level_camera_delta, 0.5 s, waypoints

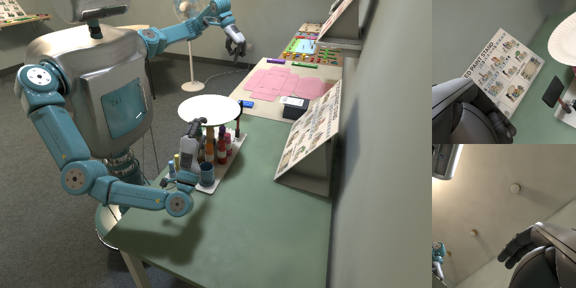R -47 405 599, 40 -6 92, -7 -100 -3, 45, tips 15 17 124, 21 77 125, 4 77 125. L 80 347 1050, 0 100 0, -72 0 70, 0, tips 22 -44 80, 18 -47 124, 6 -43 75. Base. Camera 1419, -1 61 79, 100 1 0

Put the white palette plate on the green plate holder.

R545476473500500500501t500500500i500500500m500500500 L500500499500500500500t500500500i500499500m500500500 B500500500
